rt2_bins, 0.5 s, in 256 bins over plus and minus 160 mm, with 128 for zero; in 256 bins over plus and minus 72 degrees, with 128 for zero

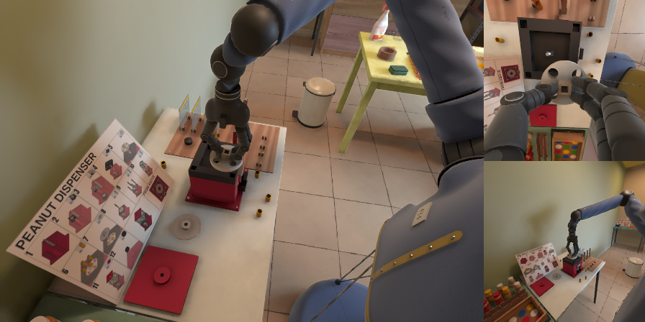R 663 -16 242, 0 2 -100, -96 -27 0, 19, tips 0 -21 176, 15 20 178, -15 20 178. Base. Camera 402 451 788, 28 -61 -74, -89 -46 5

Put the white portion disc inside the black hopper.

0 167 98 117 128 127 129 248 128 128 128 128 128 128 128 128 128 128 128 128
